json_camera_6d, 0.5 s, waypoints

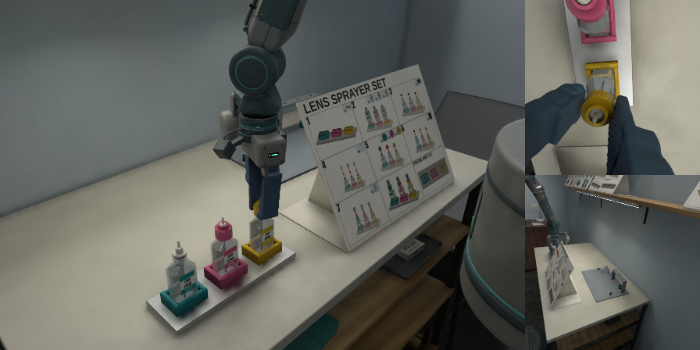R -6 52 781, 0 88 48, -39 -44 81, 28. Base. Camera 532, -1 -88 -48
{"arm": {"position": [-0.006, 0.052, 0.781], "rotation": [-0.920, 0.190, -0.344, -0.393, -0.438, 0.809], "gripper": 0.028}, "base": [0.000, 0.000, 0.000]}

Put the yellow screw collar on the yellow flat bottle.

{"arm": {"position": [-0.001, 0.052, 0.782], "rotation": [-0.998, 0.038, -0.054, -0.065, -0.478, 0.876], "gripper": 0.043}, "base": [0.000, 0.000, 0.000]}
